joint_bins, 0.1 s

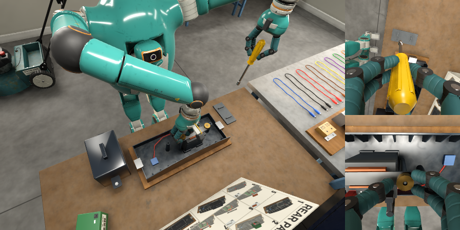R joints 118 31 -108 82 119 -67 150, 479 -12 155, 0 -3 -100, 5 -100 3, 23, tips 0 -21 145, 12 20 147, -12 20 147. L joints 109 87 -72 103 -64 106 54, 391 318 365, 0 0 -100, 99 16 0, 13, tips 0 16 145, 12 -12 145, -12 -16 146. Torso joints 485. Base. Camera 706 -221 742, -47 30 -83, 47 88 6

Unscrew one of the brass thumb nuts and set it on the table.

128 128 127 128 128 128 136 31 128 130 128 128 126 128 128 126 128 128 128 128 128 128 128 128 0 128 128 128 128 128 128 128 128 128 128 128 128 128
